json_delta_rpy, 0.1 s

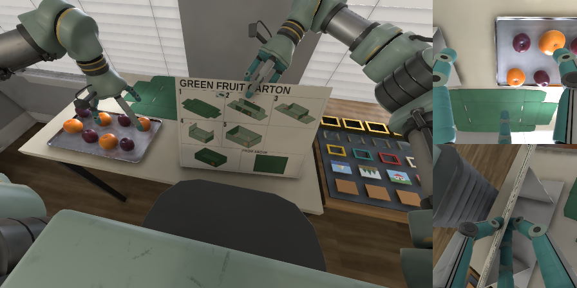R 485 2 245, -55 44 -71, 78 -2 -62, 0, tips 0 -9 146, 5 4 146, -5 6 145. L 408 379 164, 0 0 -100, -50 87 0, 142, tips 0 82 147, 71 -41 147, -71 -41 147. Base. Head 12 54. Camera 98 17 524, 57 12 -81, 20 -98 0

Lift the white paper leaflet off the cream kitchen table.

{"right": {"position": {"x": 1.7, "y": -5.2, "z": 11.6}, "rotation": {"roll": -0.4, "pitch": 0.3, "yaw": -2.4}, "grip": 0.16}, "left": {"position": {"x": 0.1, "y": 0.3, "z": -0.2}}}
